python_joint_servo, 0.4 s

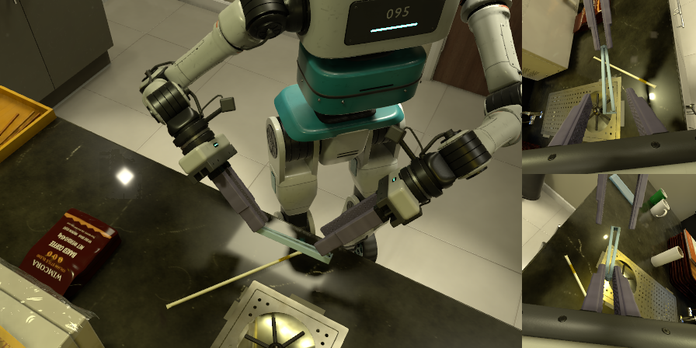R joints -22 43 45 131 -96 74 -63, 413 -351 137, 70 43 -57, 71 -46 53, 13. L joints 66 -7 -56 68 -102 68 -76, 482 -247 141, -4 -77 -64, -71 47 -53, 60. Torso joints 400. Camera 893 -484 839, -63 18 -76, 27 96 1
right.servo_j([-0.388, 0.752, 0.783, 2.284, -1.667, 1.300, -1.098])
right.gripper.move(0.013)
left.servo_j([1.145, -0.116, -0.971, 1.189, -1.781, 1.189, -1.335])
left.gripper.move(0.060)
torso.move(0.400)

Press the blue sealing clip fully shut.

right.gripper.move(0.010)
left.servo_j([1.131, -0.192, -1.003, 1.082, -1.800, 1.128, -1.378])
left.gripper.move(0.036)
